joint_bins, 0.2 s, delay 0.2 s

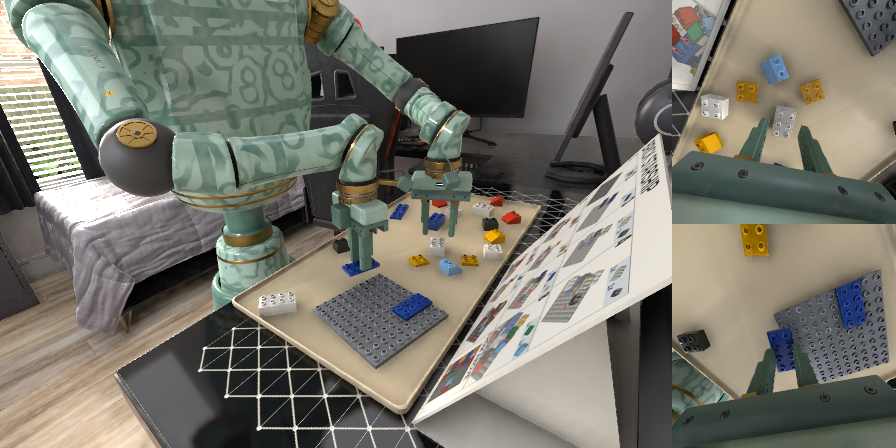R joints 52 4 -82 83 82 -108 37, 366 42 63, -1 0 -100, 96 -27 -1, 24. L joints 36 42 -56 101 82 -104 18, 405 239 61, 0 0 -100, -88 -48 0, 41. Torso joints 388. Base. Camera 730 -321 372, -69 59 -42, 67 74 -7

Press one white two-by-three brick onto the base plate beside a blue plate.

130 122 130 111 126 136 106 2 128 128 128 128 128 128 128 96 128 128 128 128
